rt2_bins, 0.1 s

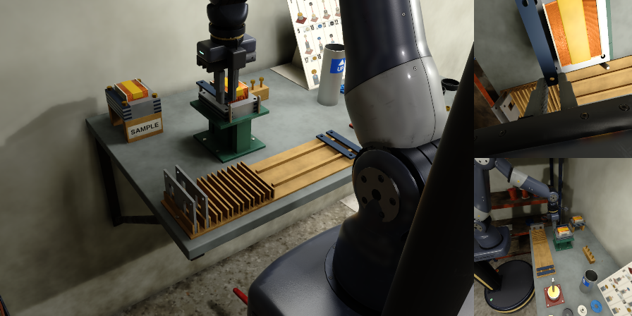R 526 -36 157, 3 0 -100, 0 -100 0, 18. Base. Camera -153 405 566, 67 -47 -58, -56 -83 1

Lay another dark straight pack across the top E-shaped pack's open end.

0 129 127 125 129 127 127 255 128 128 128
